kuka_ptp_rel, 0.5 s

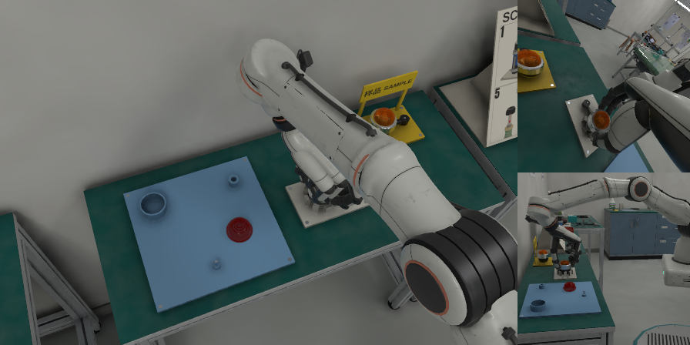R joints -29 56 50 -68 135 101, 640 223 52, 0 0 -100, -54 -84 0, 54, tips 22 28 176, 34 105 178, 9 102 177, -15 61 79, -31 60 72. Torso joints 396. Camera 147 393 880, 53 -4 -84, -2 -100 4

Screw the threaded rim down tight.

PTP_REL {A1 -4.39, A2 -18.70, A3 32.34, A4 4.37, A5 -45.36, A6 -6.49}
GRIP(64.3)
SET_thumb({thumb_x -0.2, thumb_y -5.2, thumb_z 0.2})
SET_index({index_x 0.1, index_y 4.6, index_z 0.1})
SET_middle({middle_x -0.1, middle_y 7.7, middle_z 0.2})
SET_ring({ring_x 0.5, ring_y -3.4, ring_z 8.6})
SET_little({little_x 0.3, little_y -2.6, little_z 6.7})
